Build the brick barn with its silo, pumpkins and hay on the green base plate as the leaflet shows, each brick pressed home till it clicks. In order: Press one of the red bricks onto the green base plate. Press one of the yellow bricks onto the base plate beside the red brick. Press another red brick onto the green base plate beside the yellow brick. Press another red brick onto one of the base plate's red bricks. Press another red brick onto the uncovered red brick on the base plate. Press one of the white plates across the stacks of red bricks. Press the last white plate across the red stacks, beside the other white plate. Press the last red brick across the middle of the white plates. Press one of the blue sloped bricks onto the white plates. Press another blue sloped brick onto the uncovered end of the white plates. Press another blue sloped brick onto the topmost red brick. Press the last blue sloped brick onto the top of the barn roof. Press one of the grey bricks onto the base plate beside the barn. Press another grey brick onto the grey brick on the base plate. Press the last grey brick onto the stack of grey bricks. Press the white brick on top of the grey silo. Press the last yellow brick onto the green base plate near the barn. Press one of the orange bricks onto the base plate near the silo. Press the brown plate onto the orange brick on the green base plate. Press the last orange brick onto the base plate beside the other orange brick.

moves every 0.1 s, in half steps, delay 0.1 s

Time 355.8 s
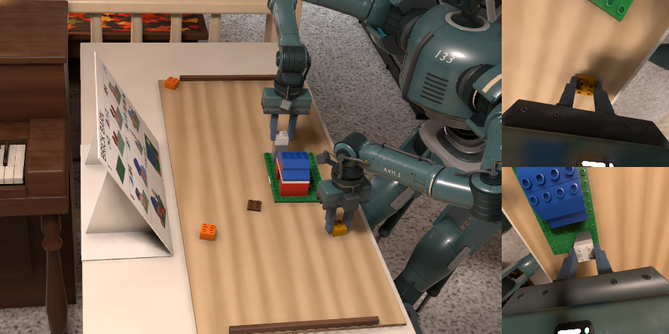C537 R545783660500600499401500488030e542712734 L576797597500600500594500534030e637734554

hold
hold
R500496500 L500498500
R499476501 L500480503500496500500
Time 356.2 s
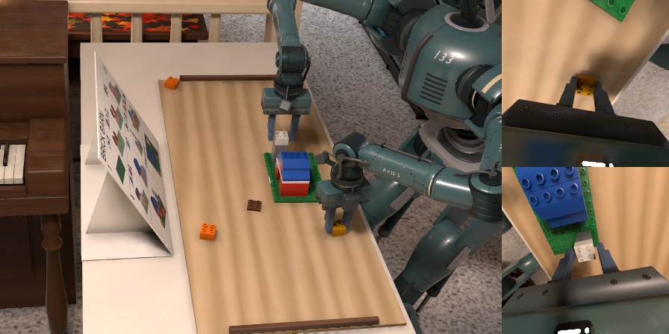C537 R545783660500600500401500488042e542712734 L576797597500600500594500534030e637734554

R493456510 L498462507500490500500
R466452537500506500500 L495458524500470500500e481476506
R438464568500514500500 L490468542499448499500e470484511
R418480591500518500500 L489478553499432499500e461494517
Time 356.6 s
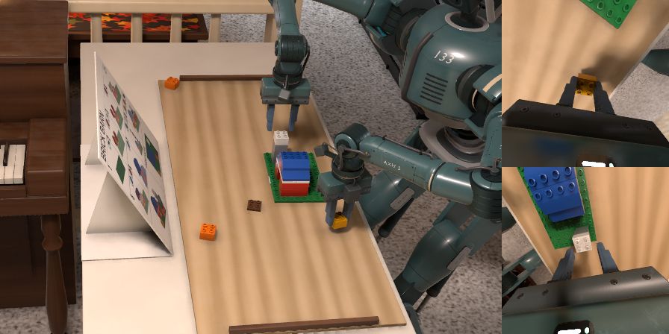C537 R542775663500600500401500489042e543709738 L575791599499600500590500544030e636731554

R411492598500518500506 L486488556500426500500e457496521
R411504601500518500500 L486496556500426500500
R408506601501518501500 L486496556500426500500
R409512602501520501500 L488500558500424500500
